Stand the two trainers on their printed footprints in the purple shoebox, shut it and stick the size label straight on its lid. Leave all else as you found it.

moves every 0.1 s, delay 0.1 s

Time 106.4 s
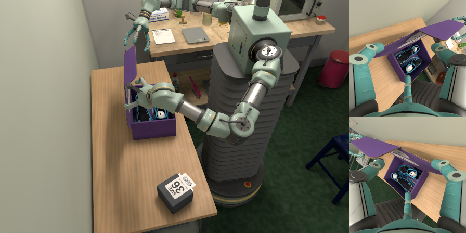C546 R444685563470561427484573567109t500438647i555532647m446532646e514667651 L458685459451561562498428569110t500563647i555468647m446468647e552670402

R489497505517482522500 L490497492478518516500
R488498503518481521500 L489497494477519516500
R487498501518481520500 L487498496478519515500
R485498499518481520500 L485498498478520515500
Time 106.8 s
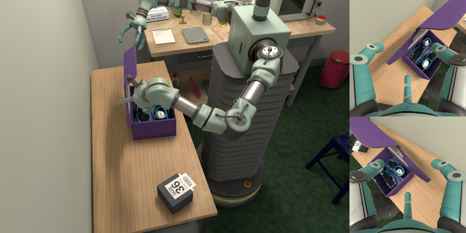C546 R439685565469569434449546572109t500438647i555532647m446532646e510662648 L454685456452569555530455584110t500563647i555468647m446468647e547665404

R484499497518480519500 L484499499478520514500
R483499495518479519500 L482499500477521514500
R483499494518479518500 L482500502478521513500
R483499492517479517500 L481499503478521512500
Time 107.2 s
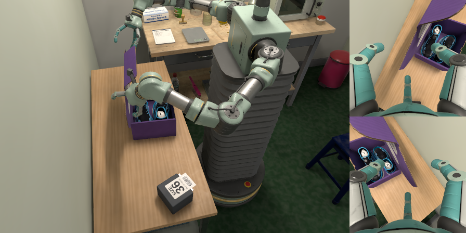C546 R432685564468575442424516563109t500438647i555532647m446532646e505657641 L447686455453575547557484581110t500563647i555468647m446468647e541660408

R485499492516482515500 L484499504481519510500
R488499492513485512500 L487498504484515508500
R494498495508491507500 L493499504491510505500
hold
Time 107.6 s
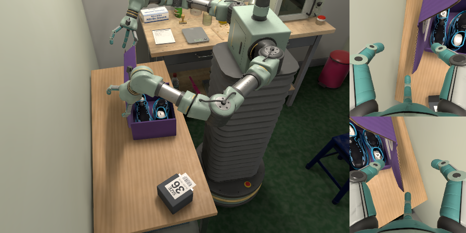C546 R427686561467579448413496549109t500438647i555532647m446532646e502654636 L442686456454579541571505570110t500563647i555468647m446468647e536657411

R502498500501499501500 L501498501499501500500
R502499500 L502498500
hold
R501500500 L501500501
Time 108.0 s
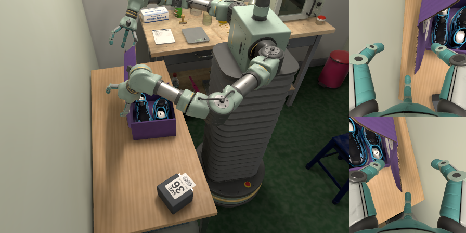C546 R427686561467579449412493547109t500438647i555532647m446532646e501653635 L442686456454579541573507568110t500563647i555468647m446468647e535656413

R499505496 L498505504
R496511492 L494512507
R492519487 L489520511
R490524485 L486524514500499500500
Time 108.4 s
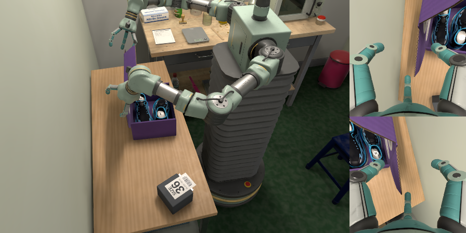C546 R426689559467579449412493547109t500438647i555532647m446532646e500655633 L440689458454579541573507568110t500563647i555468647m446468647e533658414

R490525484 L486524514
R492521486499502499500 L489521512501498500500
R495511492496508495500 L493511507504493497500
R499503498494514491500 L498503502508486493500
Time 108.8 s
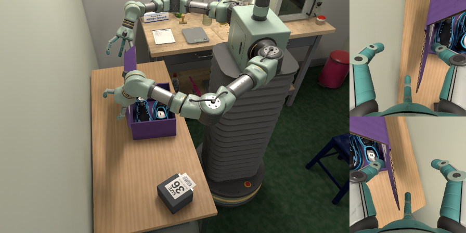C546 R422697554467579449412495548109t500438647i555532647m446532646e497659629 L435697462454579541572506569110t500563647i555468647m446468647e530661418

R503497503493519489500 L503497498510481490500
R507497506493521488500 L508497496510479490500
R511498508493524486500 L513498495510476489500
R513499509493526485500 L516499495510473487500m499500499
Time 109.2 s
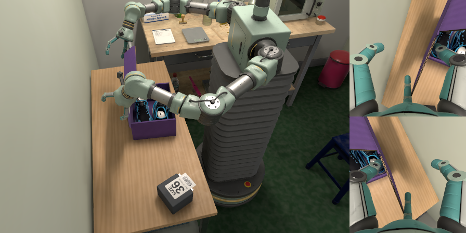C546 R423697555466580450428512568110t500437647i555532647m446532646e498660629 L436697461454580539551488585110t500563647i555468647m446468647e530662417

R516500507493528483500 L518500497512471486500
R518501506492529483500 L519501499513470485500
R520503503491530482500m499499501 L520502501514470485500
R521504501490530483500t500501500m498498501 L520503504514470486500m498501500
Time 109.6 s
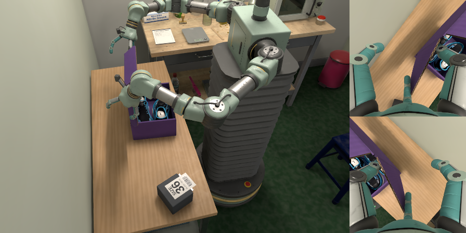C546 R428698558466582454455529584110t500436647i555532647m446533646e499660632 L441698460455582535521471593110t500564646i555468647m447468646e533663415

R520505499490529484500t500501499 L519504506513472487500m498502500
R519504496491526486500 L517504509512474489500
R517503493492522489500m499498500 L514503510511478491500m498502500
R515503492493519491500 L512503512510480493500t500498500m498502500
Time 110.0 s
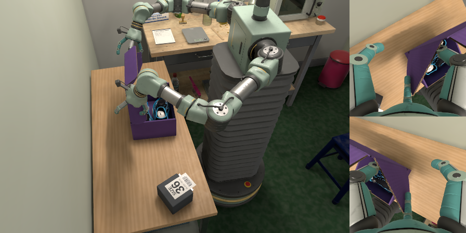C546 R434700557467583456491544589110t500437646i555532647m445532647e501662635 L447700462456583533485456589111t500564646i555468647m446468646e536665412

R513503491491516492500m499497499 L511503512511484495500
R512502491488512494500t500499501 L510503513513487497500e504519500
R511500492480503499500 L508500510519496504500
R510498496473495504500 L508498507525504511500t500501500
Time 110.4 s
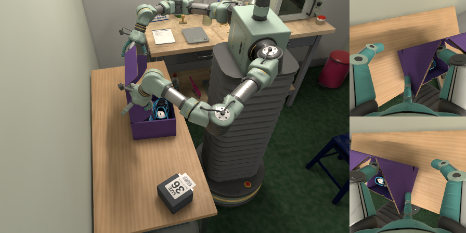C546 R439701554466579450511557582110t500437647i555532647m445532646e503667637 L451701467454579539467443576110t500562646i555468647m445468646e539671411

R506498501468492505500 L506498501529508514500m499503500
R503499503467493502500m499497500 L504499498531507511500
R499503505468497495500 L501503495532503503500
R496507506469500488500 L498507494533500496500
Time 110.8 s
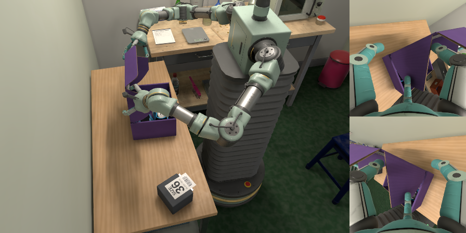C546 R440700553470554421503583555110t500436647i555532647m446532646e512681644 L452700467449554567481417552110t500563646i555468647m445468646e548685408

R495512505472502480500 L496512495532499488500
R495514502477502474500 L495514497529498482500
R496516499485502469500 L495516500523498475500
R496516496493501466500 L496516503516498469500
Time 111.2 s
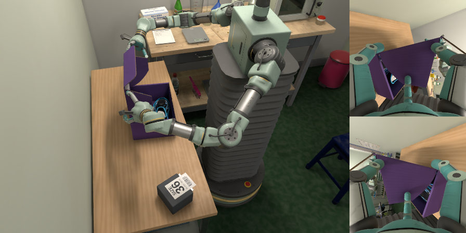C546 R438705554480536409530591530110t500436647i555532647m446531646e513690640 L450705466456536582464409520110t500563646i555468647m445469646e547692413

R498515494502500467500 L497514505507500467500m499502501
R499512493508499470500m499498501 L498512507500501469500
R500507492515498477500m499499501 L498508508492503474500
R501504491520496483500 L498504509485505478500
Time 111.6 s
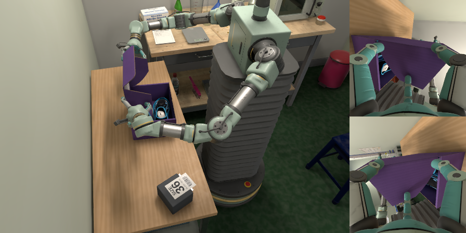C546 R437710553495544410558575533110t500436647i555532647m445530647e507687634 L449710467470544585435425516110t500563646i555468647m445470647e540688417

R501499488526493490500 L498499511477507483500
R501497488529492495500 L498496511473508487500m500500499
R501496491523494498500m500501500 L499496509479506493500
R501497496513497500500 L500497505488503497500m501500500
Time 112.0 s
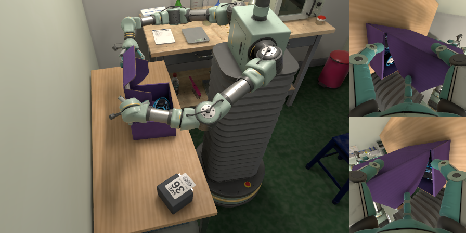C546 R437711549509571430562551559111t500436647i555532647m445531647e496672622 L448711471489571570424449540111t500563646i555468647m444469646e526673424

hold
R502498500
hold
hold
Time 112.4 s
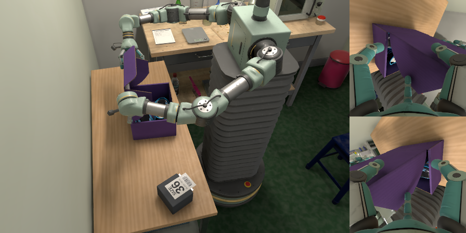C546 R437711549509573432562549562111t500436647i555532647m445532647e495670621 L448711471490573568424451542111t500563646i555468647m445469647e525672425

Lm501501500
R506499499501498505500 L505499503498502504500
R512499497502494513500 L510499507494505512500
R521501496502493522500 L519501509492507521500
R528505498501494529500m500498500 L526505510492507527500
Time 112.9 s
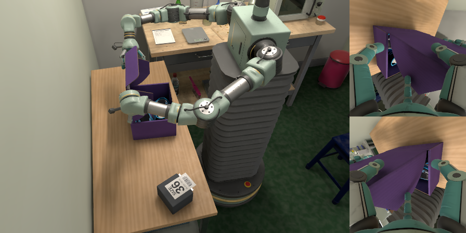C546 R440712548504575434552555566111t500436647i555532647m445532647e498671626 L450711473485575564432445549110t500563646i555468647m446469647e529673421

R533510500499496532500 L532510508493505531500
R536515502497497534500m500498499 L535515508494503534500
R536519503496498534500t500501500 L535519507495501535500e557539473
R533522503495499533500 L533522507496501534500m499500500e555537480
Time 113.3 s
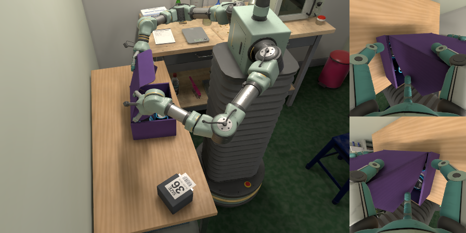C546 R449716549480571433527570566110t500436647i555532647m445531646e506677639 L459715474463571559456430556110t500563646i555468647m446469647e542680411

R529522502495499531500 L528522506496501530500
R523520501496499526500t500501499 L522520505497501526500
R516515502499497519500 L516511501498502520500
R506507506506493510500 L509493490498506513500
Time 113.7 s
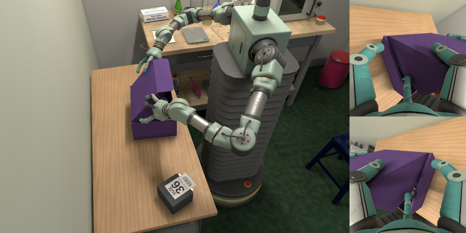C546 R458723550457556429498578563110t500437646i555532647m445532646e522688651 L468723476439555557485422561111t500563646i555468647m446468647e564693404

R496500509512489503500m501499501 L505472481496511508500m499502500
R491496510516487500500 L506454476495516506500
R490496507516486498500 L513446482494519506500m500501500
R490496504516486498500t500501501m500501500 L523443495494521507500m501500500
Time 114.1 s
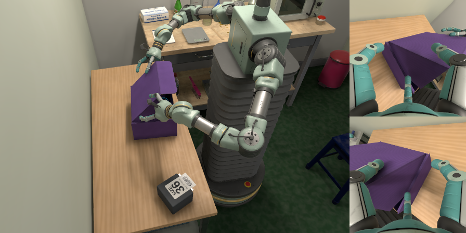C546 R456724553465566433486567573110t500436646i555532647m446531647e517681650 L471711469444553563503425566111t500563646i555468647m445469646e567684399

R490497501515487498500t500502501 L531444509493522507500m501499500
R489498499514488499500 L535445517493522507500
R489502497511491499500 L535446520493521507500
R487506496508493499500 L535448523494521506500
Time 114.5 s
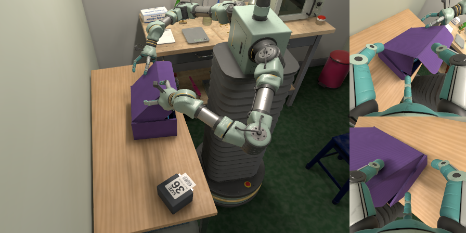C546 R452724553476577441476555580110t500437647i555532647m446532646e510675644 L482692473457555572527432568110t500563646i555468647m446468646e567675396

R487510495506496499500 L530454530494519505500
R485512495504497500500 L520465542496515504500
R485513495503498500500 L510478555497509503500
R485514496 L502490563
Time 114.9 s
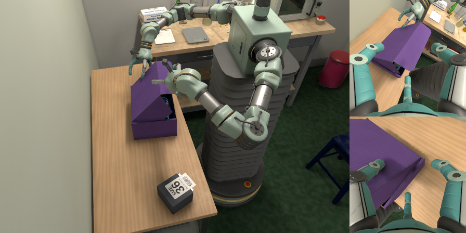C546 R447728551479580444473550582110t500437647i555532647m446532646e505676638 L490679486468557576543438565110t500563646i555468647m446468646e559670399

R486514496 L497495566
R487514495 L495498567
R487513495 L495499566
R488513495 L495503566
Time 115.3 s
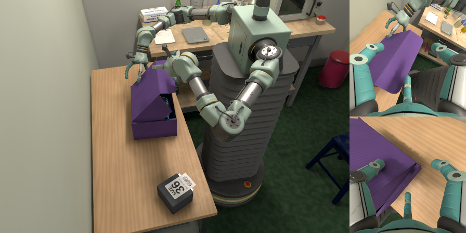C546 R442733549480581444472550582110t500437647i555532647m446532646e503678633 L488678510468557575544438565110t500563646i555468647m446468646e541671410

R489512496 L495506562
R492510497 L495509555
R495506498 L496508542
L498506525
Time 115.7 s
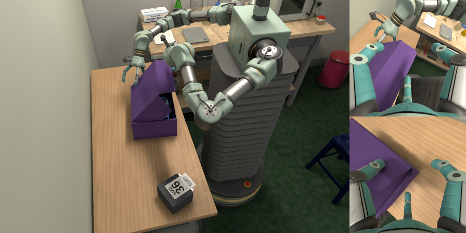C546 R438737548480581444473550582110t500437647i555532647m446532646e501680629 L486681528468557575544438565110t500563646i555468647m446468646e529673421

hold
R502499499
hold
Rt500500501
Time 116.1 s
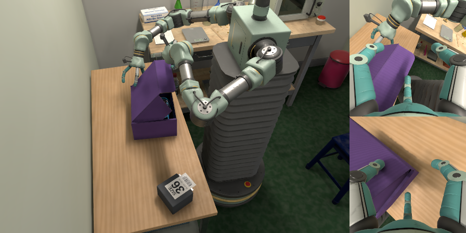C546 R438738548480581444472550582110t500438647i555532647m446532646e501680629 L485682532468557575544438565110t500563646i555468647m446468646e525674426

Rt500499500
hold
R502499500 L498506499500501500500
R504499500 L495515499
R505499500 L494520498
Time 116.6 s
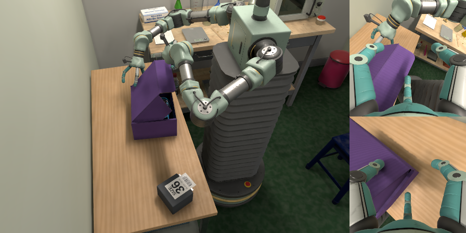C546 R438738548480580444473550582110t500437647i555532647m446532646e501680629 L485683532469557576544438565110t500563646i555468647m446468646e526675426

R506499500 L496519499
L500519499
R505500500 L503522500
R505501500 L504529500
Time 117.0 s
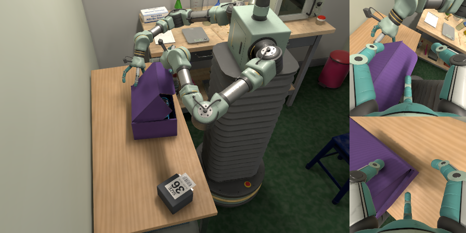C546 R439738548479581444473550582110t500437647i555532647m446532646e502681629 L483691532469557576544438565110t500563646i555468647m446470646e527680426

R505502500 L503533500
R505502500 L501535500
R505502500 L499533500m500497500
R505503500 L497530500
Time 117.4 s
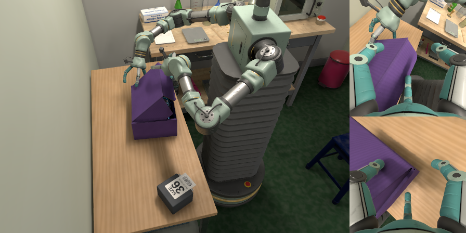C546 R440739548480581444473550582110t500437647i555532647m446532646e502681630 L484700532469557576544438565110t500563646i555468647m445470646e530686425

R505503500 L495527500
R505503500 L494523500
R505503500t500501500 L493520499m501496500
R504503500 L494517499m502496501
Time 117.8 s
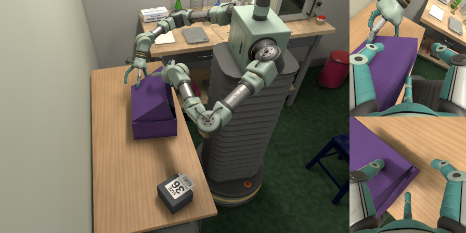C546 R441740548480580444473550582110t500437647i555532647m446532646e503682631 L482712532469558576544438565111t500563646i555468647m444470646e533693426

R504503501 L494515499m503495501
R504503501 L497514499
R504503500 L499513500m505495500
R504503500 L501514500
